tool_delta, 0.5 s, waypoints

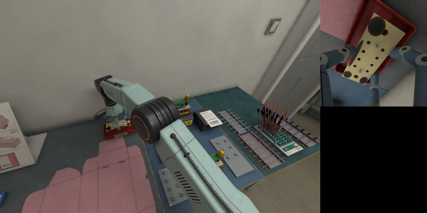R -241 561 491, 0 100 0, -33 0 94, 63, tips 0 -43 145, 31 20 144, -31 20 145. Base. Camera 611, 0 66 75, 100 0 0

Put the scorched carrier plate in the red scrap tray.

R499501518500500500485t500508498i496495499m504495499 B500500500
